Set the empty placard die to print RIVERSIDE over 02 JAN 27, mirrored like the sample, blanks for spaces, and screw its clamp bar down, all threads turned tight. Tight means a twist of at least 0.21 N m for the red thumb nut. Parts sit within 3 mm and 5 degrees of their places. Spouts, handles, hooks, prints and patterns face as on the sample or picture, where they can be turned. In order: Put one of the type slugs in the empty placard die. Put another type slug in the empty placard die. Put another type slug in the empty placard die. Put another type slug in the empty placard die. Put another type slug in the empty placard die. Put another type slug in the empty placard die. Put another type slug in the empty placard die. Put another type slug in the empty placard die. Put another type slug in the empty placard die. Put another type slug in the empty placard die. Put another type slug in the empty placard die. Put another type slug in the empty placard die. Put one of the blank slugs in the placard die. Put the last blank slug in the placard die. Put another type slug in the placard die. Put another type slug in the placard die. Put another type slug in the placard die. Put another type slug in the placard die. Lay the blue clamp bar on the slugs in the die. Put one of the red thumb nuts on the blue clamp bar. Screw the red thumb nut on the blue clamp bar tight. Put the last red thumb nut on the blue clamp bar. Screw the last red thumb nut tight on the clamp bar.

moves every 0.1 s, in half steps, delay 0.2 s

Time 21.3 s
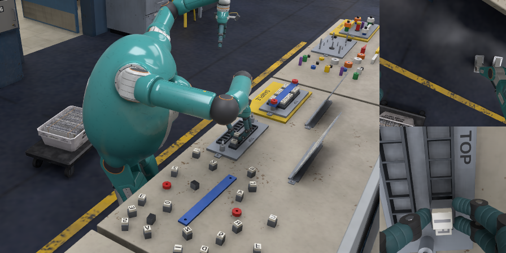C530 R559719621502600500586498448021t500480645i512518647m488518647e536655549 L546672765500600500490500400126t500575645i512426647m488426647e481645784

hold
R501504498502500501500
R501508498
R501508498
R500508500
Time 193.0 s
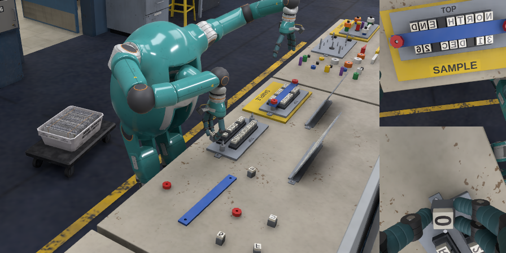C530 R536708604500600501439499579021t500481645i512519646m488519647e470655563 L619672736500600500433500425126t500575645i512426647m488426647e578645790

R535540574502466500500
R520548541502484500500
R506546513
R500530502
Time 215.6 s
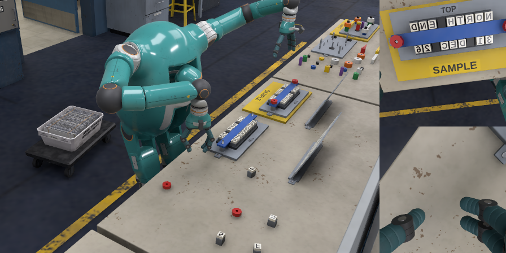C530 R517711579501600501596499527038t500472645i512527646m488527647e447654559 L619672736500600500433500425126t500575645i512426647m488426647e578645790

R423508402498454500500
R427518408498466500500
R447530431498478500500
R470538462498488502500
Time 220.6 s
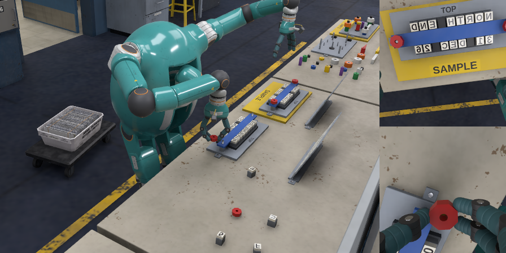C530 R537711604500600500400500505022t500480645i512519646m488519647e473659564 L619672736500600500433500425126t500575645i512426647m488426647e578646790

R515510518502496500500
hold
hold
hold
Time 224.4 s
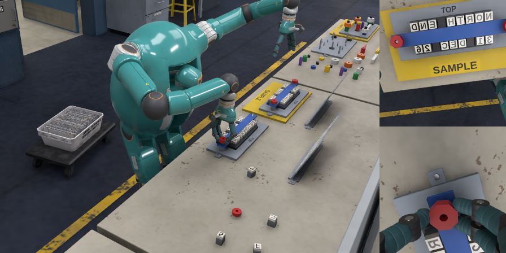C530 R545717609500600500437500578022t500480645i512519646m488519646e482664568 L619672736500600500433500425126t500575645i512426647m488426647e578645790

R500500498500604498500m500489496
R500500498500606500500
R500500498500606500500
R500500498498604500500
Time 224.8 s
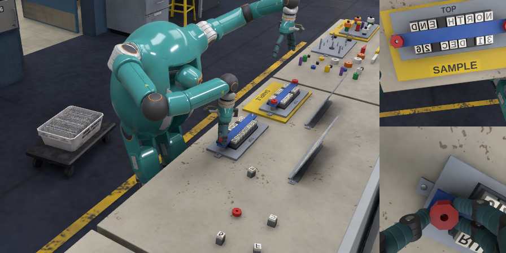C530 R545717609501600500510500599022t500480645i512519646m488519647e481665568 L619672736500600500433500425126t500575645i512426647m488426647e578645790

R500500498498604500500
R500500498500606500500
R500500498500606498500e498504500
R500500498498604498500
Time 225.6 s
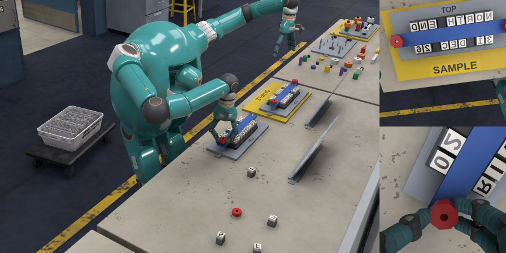C530 R544717609500600499600500491022t500480645i512519646m488518646e482669569 L619672736500600500433500425126t500575645i512426647m488426647e578645791

R500502498500604500500
R500500498500604500500e498494498
R500500498500604500500
R500500498498604500500
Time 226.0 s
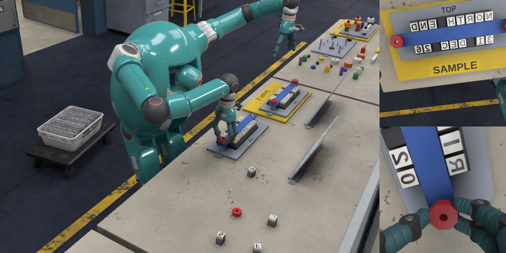C530 R544717609500600500565500424022t500480645i512519646m488518646e482669569 L619672736500600500433500425126t500575645i512426647m488426647e578645790

R500502498498606500500
R500502498500606500500
R500500498500602498500
R500500500500586500500
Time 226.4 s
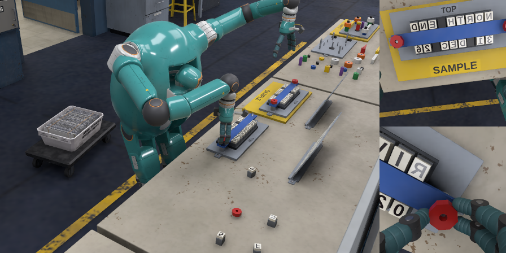C530 R545717609500600500493500400022t500480645i512518646m488518646e482671570 L619672736500600500433500425126t500575645i512426647m488426647e578645791

R500502500500568500500t500509497i500494498m500493498e500502500
R500500500500538500500t500503499i500498499m500497499
R498500500500514500500t500499500i500501500m500501500
Rt500498500i500502500m500502500
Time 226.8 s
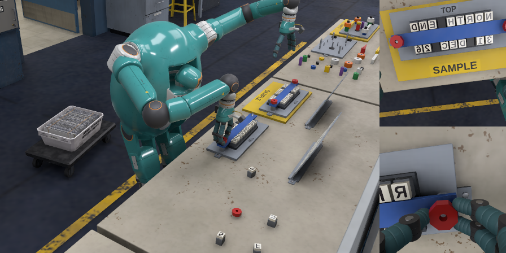C530 R545717609500600500439501421022t500479645i512518646m488518646e482673570 L619672736500600500433500425126t500575645i512426647m488426647e578645790

Rt500497500i500503500m500503500
Rt500497500i500504500m500503500
R500500500
R500500500500494500500t500499500m500503500
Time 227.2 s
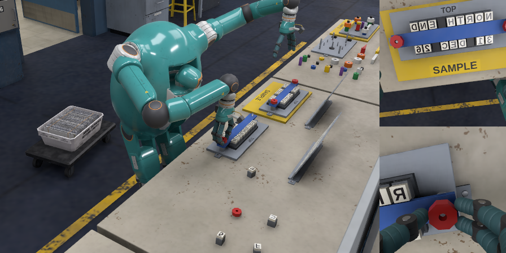C530 R544717609500600501437501422028t500476645i512521646m488521646e482673570 L619672736500600500433500425126t500575645i512426647m488426647e578645790

R500500500500472500500
R500500500500444500500i500501500
R500500500500416500500
R500500498500398500500
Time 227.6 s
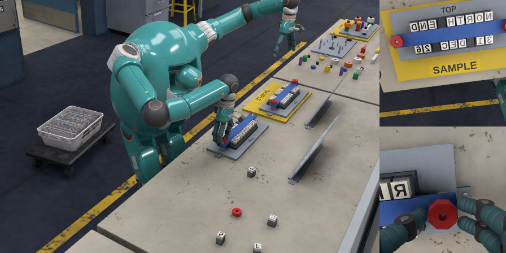C530 R544717609500600500449500414032t500475645i512523646m488524647e482672570 L619672736500600500433500425126t500575645i512426647m488426647e578645790

R500500498500390500500
R500500498500388500500
R500500500500388500500
R500500500502388500500
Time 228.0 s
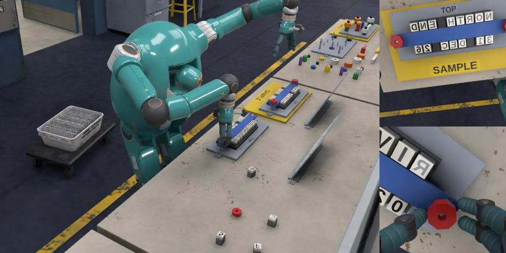C530 R544717609500600500522500402032t500475645i512524646m488524647e482670569 L619672736500600500433500425126t500575645i512426647m488426647e578645790

R500500498502388500500
R500500498500388500500
R500500498500390500500
R500500500500388500500
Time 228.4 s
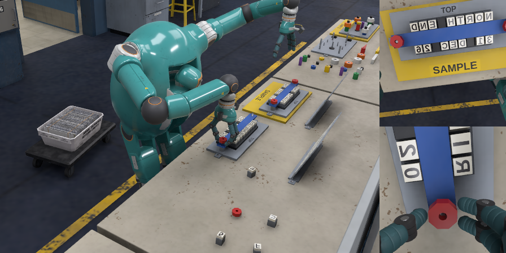C530 R544717609500600501587500450032t500475645i512524646m488524647e481668569 L619672736500600500433500425126t500575645i512426647m488426647e578645790

R502500500500388500500e499484496
R502500500502388500500
R502500498502388500500
R502500498500388500500
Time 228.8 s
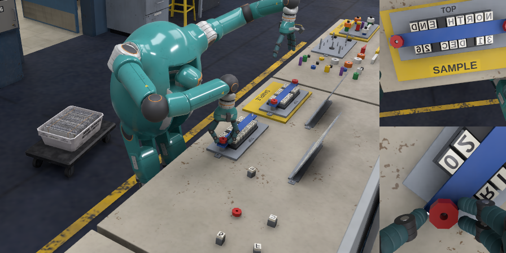C530 R544717608500600500595500531032t500475645i512524646m488524647e481666568 L619672736500600500433500425126t500575645i512426647m488426647e578645790

R500500500500388500500
R500500502500388500500
R500500500500390500500
R502500500500388500500
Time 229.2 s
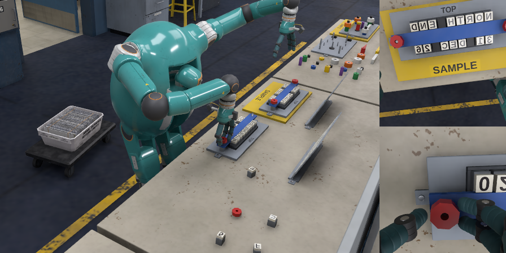C530 R545717608500600501541499591032t500475645i512524646m488524647e481664568 L619672736500600500433500425126t500575645i512426647m488426647e578645790

R502500500500388500500
R500500502500388500500
R500500502502388500500
R500500502502388500500e500488500
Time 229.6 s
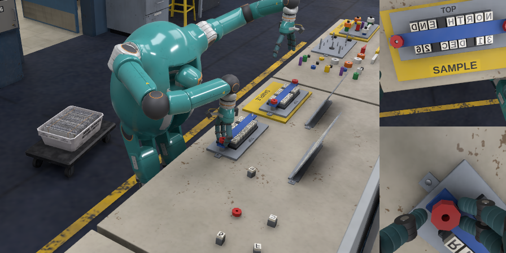C530 R545717608500600500460500592032t500475645i512524646m488524647e482663568 L619672736500600500433500425126t500575645i512426647m488426647e578645790

R500500502500388500500
R500498500500392500500
R500500500500408500500
R500500500500428500500t500504500i500496500m500496500
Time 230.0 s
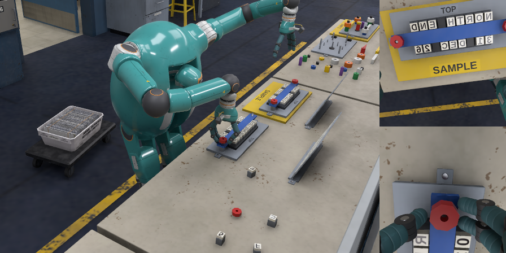C530 R545717609500600500405500533032t500475645i512524646m488524647e482661568 L619672736500600500433500425126t500575645i512426647m488426647e578645791

R498500502500458500500t500505500m500495500
Rt500505500i500496500m500495500
R500500500t500501500i500496500m500495500
Rt500499500i500496500m500498500
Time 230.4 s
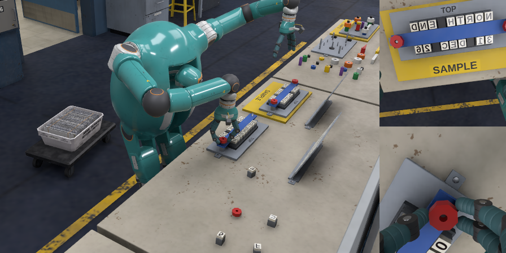C530 R545717609500600500401500489026t500478646i512521646m488521647e482661568 L619672736500600500433500425126t500575645i512426647m488426647e578645791

Rt500502500i500499500
Rt500508498i500497499m500496499
R502500500500504500500t500512496i500495498m500493497
R500500500500528500500t500510496i500494498
R500500498500556498500t500510497i500493498m500492498
R500500498500582498500m500492498
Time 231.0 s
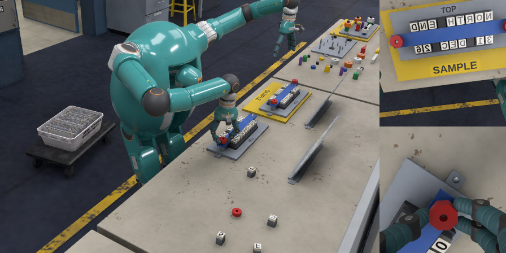C530 R545717609500600500400500490023t500479646i512519646m488519647e482661568 L619672736500600500433500425126t500575645i512426647m488426647e578645791

R500500498498602500500
R500500498498610500500e502500500
R500500498500612500500
R498500498500612500500
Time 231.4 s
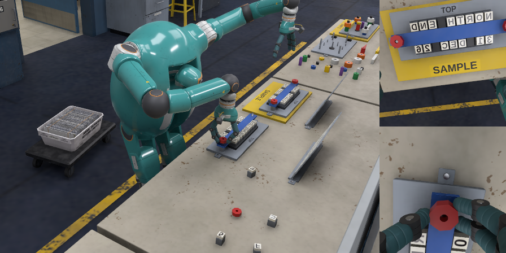C530 R545717609500600500411500546022t500480646i512519646m488519647e482662568 L619672736500600500433500425126t500575645i512426647m488426647e578645791

R498500500498612500500
R498500500498612500500
R500500500498612500500
R500500500498612500500e500502500
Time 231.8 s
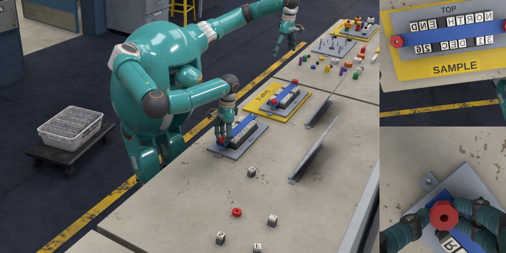C530 R545717609500600500474500596022t500480646i512519646m488519647e482663568 L619672736500600500433500425126t500575645i512426647m488426647e578645790

R500500500498612498500
R500500500498614498500
R500500500500612500500
R500500500500612500500
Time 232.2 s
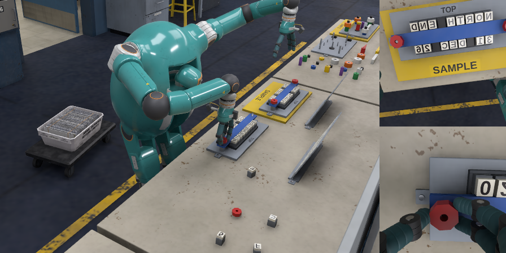C530 R544717609499600499554501584022t500480646i512519646m488519647e482664568 L619672736500600500433500425126t500575645i512426647m488426647e578645790

R500500500498612500500
R500500500498612500500e500502502
R500500500498612500500
R500500500498612500500
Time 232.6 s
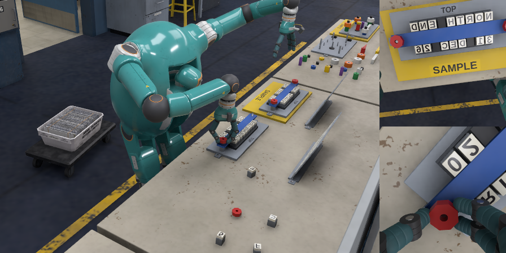C530 R544717609499600500599501517022t500480646i512519646m488519647e482667569 L619672736500600500433500425126t500575645i512426647m488426647e578645790

R500502500500612500500t500511496i500492497m500491497
R500500500500612498500t500510497i500493498m500492498
R500500500498612500500
R500500500498612500500m500493498e502506502
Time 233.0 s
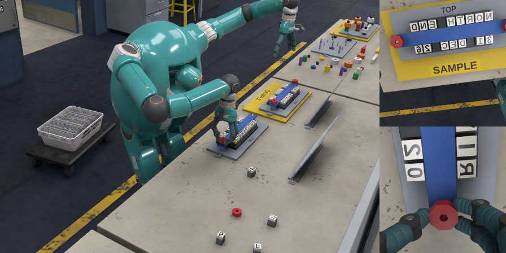C530 R544717609499600501579501438022t500480646i512519646m488519647e482668569 L619672736500600500433500425126t500575645i512426647m488426647e578645791

R500500500498612500500t500511496i500493498m500492497
R500500500500612500500t500510496i500494498
R500500498500610500500
R500500498498594500500m500493498
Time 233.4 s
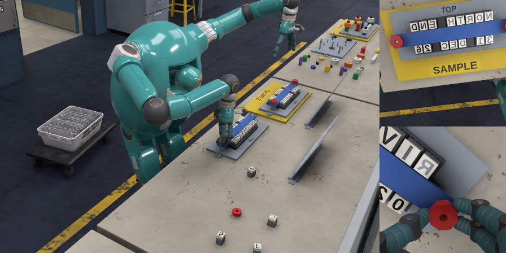C530 R545717609499600500507500400022t500480646i512519646m488519647e482670570 L619672736500600500433500425126t500575645i512426647m488426647e578645790

R500500500498572500500t500508498i500495499m500495499
R500500500500540500500t500503500i500499500m500498500
R500500500500516500500t500499500i500501500m500501500
Rt500498500i500502500m500502500
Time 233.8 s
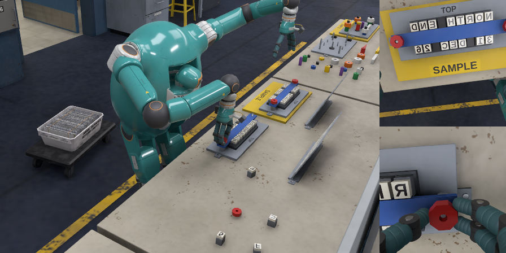C530 R545717609499600501442500418022t500479646i512519646m488519647e482673570 L619672736500600500433500425126t500575645i512426647m488426647e578645791

Rt500497500i500504500m500503500
Rt500497500i500504500m500504500
hold
Rm500503500
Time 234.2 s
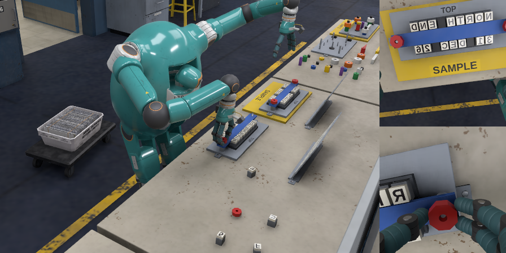C530 R545717609499600501436500423027t500477646i512521646m488521647e482674570 L619672736500600500433500425126t500575645i512426647m488426647e578645791

R500500500500494500500t500499499i500501500
R500500500500472500500
R500500500500444500500
R500500500502416500500e497484494
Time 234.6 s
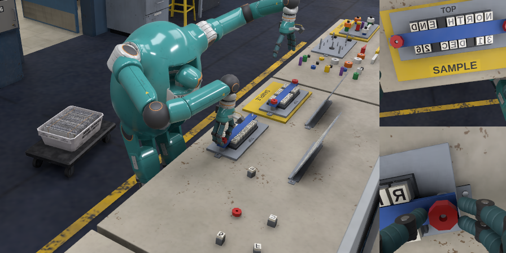C530 R545717609499600501438500422033t500474646i512524646m488524647e482674570 L619672736500600500433500425126t500575645i512426647m488426647e578645791

R498500500502398500500
R498500500502390500500
R500500500502390500500
R500500498502390500500
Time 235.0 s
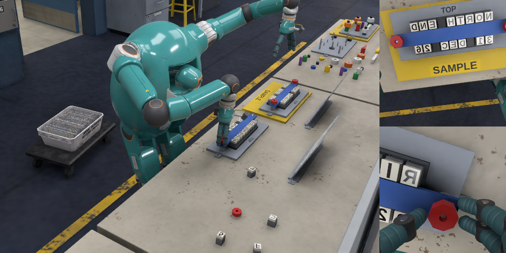C530 R545717609499600501490501400034t500474645i512524647m488525647e482671570 L619672736500600500433500425126t500575645i512426647m488426647e578645791

R500500498502388500500
R500500500502388500500
R500500500502388500500
R500500498502388500500
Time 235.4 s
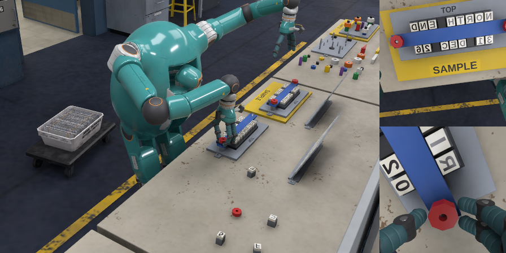C530 R544717609499600501567501426034t500474645i512524647m488525647e482669569 L619672736500600500433500425126t500575645i512426647m488426647e578645791

R500500498502388500500
R500500500502388500500
R500500500502388500500e500484498
R500500498502388500500
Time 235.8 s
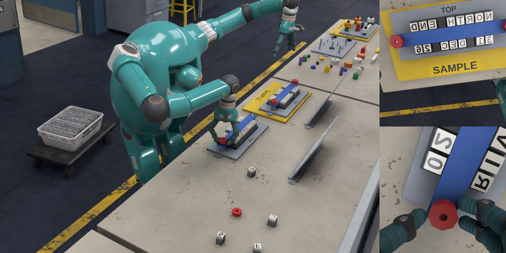C530 R544717609499600501600501499034t500474645i512524647m488525647e482667569 L619672736500600500433500425126t500575645i512426647m488426647e578645791

R500500498502388500500
R500500500502388500500
R502500500502388500500
R502500500502388500500
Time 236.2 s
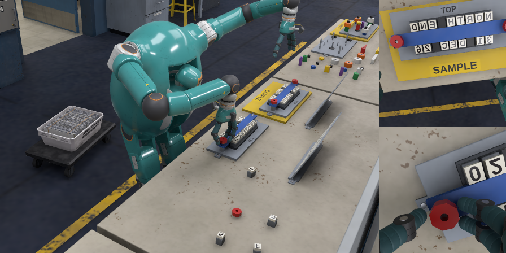C530 R544717609498600501568500573034t500474645i512524647m488525647e482665568 L619672736500600500433500425126t500575645i512426647m488426647e578645791

R500500502502388500500
R500500500502390498500
R500500500502388498500
R502500500500388500500
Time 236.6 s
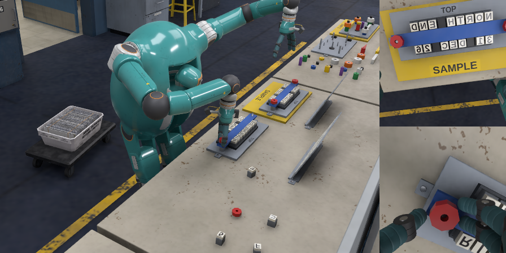C530 R545717609498600501491499600034t500474645i512524647m488525647e482664568 L619672736500600500433500425126t500575645i512426647m488426647e578645791

R502500502500388500500
R500500502502388500500
R498500500502392500500e500488498
R500500500502406500500
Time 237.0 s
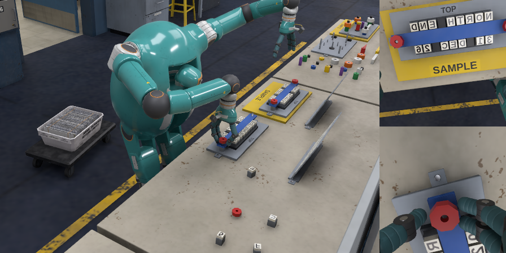C530 R545717609499600500420499561034t500474645i512524647m488525647e482663568 L619672736500600500433500425126t500575645i512426647m488426647e578645791

R500500500500428500500t500504500i500496500m500495499
R500500500500458500500i500495500m500494499
Rt500504500i500495500
Rt500504500i500495500m500495500
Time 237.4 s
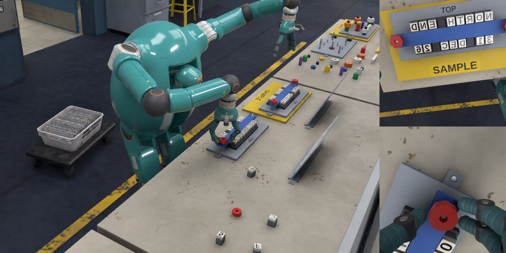C530 R545717609499600500400499496032t500475645i512524647m488524647e482661568 L619672736500600500433500425126t500575645i512426647m488426647e578645791

Rt500499500i500495500m500501500
Rt500502499i500498499m500499499
Rt500508497i500495498m500495498
R502500500500504500500t500510497i500494498m500493498
R502500500500528500500
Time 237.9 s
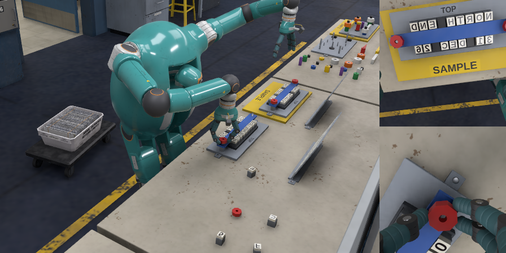C530 R545717609499600500401499490025t500478645i512519647m488520646e482661568 L619672736500600500433500425126t500575645i512426647m488426647e578645791

R500498500500556498500i500494498
R500500500498584498500i500493498
R500500500498602500500m500493498
R500500500498610500500t500509497
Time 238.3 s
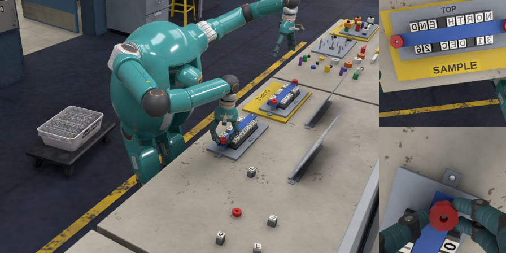C530 R545717609500600500402500519023t500479645i512519647m488519646e482661568 L619672736500600500433500425126t500575645i512426647m488426647e578645791

R500500498498612500500i500492497m500492498e500500500
R500500500498612500500
R500500500498612500500
R500500498500612498500t500511496i500491497m500491497
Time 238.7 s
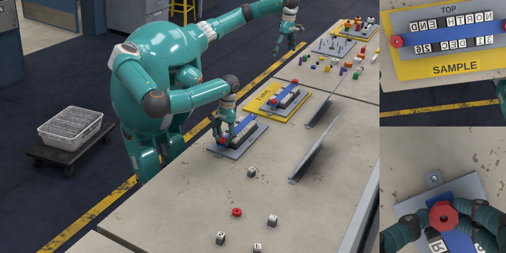C530 R545718609499600500446500584022t500480645i512519646m488519646e482663568 L619672736500600500433500425126t500575645i512426647m488426647e578645791

R500500498498612498500
R500500500498612500500i500490497
R500500500498612500500e502502500
R500500500498612500500
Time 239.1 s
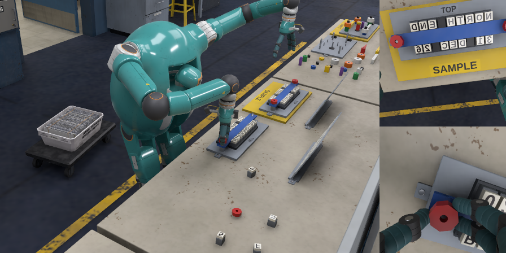C530 R544718609499600500526500597022t500480645i512518646m488519646e482664568 L619672736500600500433500425126t500575645i512426647m488426647e578645791

R500500498498612500500
R500500498498612500500
R500500500498612500500
R500500500498612500500
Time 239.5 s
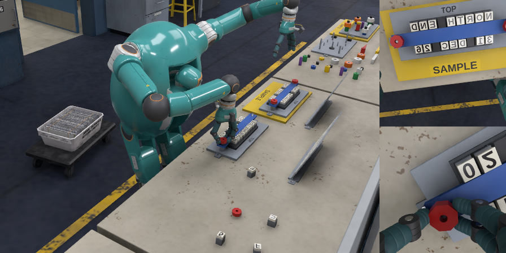C530 R544718609499600500589501546022t500480645i512518646m488519646e482666569 L619672736500600500433500425126t500575645i512426647m488426647e578646790

R500500500498612500500e498504500
R500500500498612500500
R500500500498614500500
R500500500498612500500
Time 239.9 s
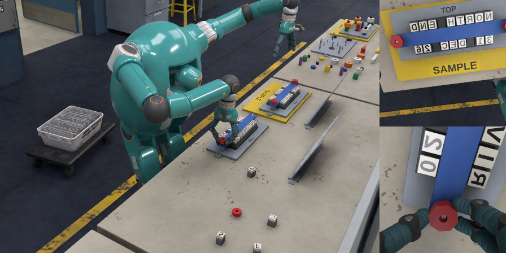C530 R544718609499600500594501465022t500479645i512518646m488519646e482668569 L619672736500600500433500425126t500575645i512426647m488426647e578645790

R500500500498612500500
R500500500500612500500
R500500500500612500500e498508500
R500500500498612500500
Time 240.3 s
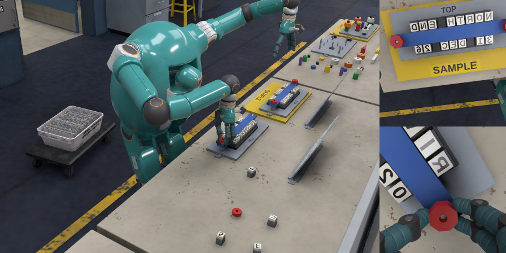C530 R545718609499600501537501407022t500479645i512518646m488519646e482670570 L619672736500600500433500425126t500575645i512426647m488426647e578645790

R500500500498608500500
R500500500498594500500
R500500500498574500500t500509497i500493498m500493498
R500500500500542500500t500503499i500498499m500498499
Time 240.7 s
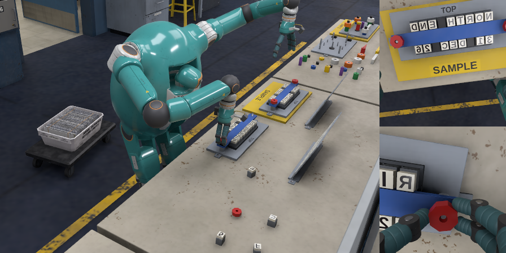C530 R545718609499600501458500409022t500479645i512518646m488519646e482672570 L619672736500600500433500425126t500575645i512426647m488426647e578645790

Rt500499500i500501500m500501500
Rt500498500i500502500m500502500
Rt500497500i500503500m500503500
hold
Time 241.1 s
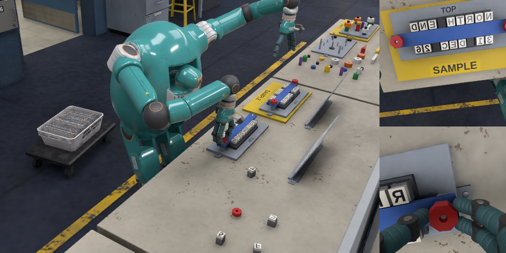C530 R545718609499600501436500423025t500478645i512520646m488520646e482674570 L619672736500600500433500425126t500575645i512426647m488426647e578645790

Ri500502500
R500498500500496500500i500503500m500501500
R500498500500472500500m500501500
R500500500500444500500t500499500m500502500
R498500500500416498500
